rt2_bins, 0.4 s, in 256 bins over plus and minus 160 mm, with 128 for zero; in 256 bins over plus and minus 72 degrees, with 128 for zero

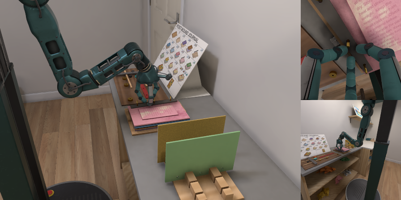R 451 33 58, 1 -3 -100, -87 -49 1, 19, tips 0 -16 150, 18 10 152, -14 8 151. Base. Camera 212 -948 630, 21 84 -49, 97 -25 0

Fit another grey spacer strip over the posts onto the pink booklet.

0 128 128 128 128 128 128 199 128 120 130 137 133 130 118 133 130 128 128 128
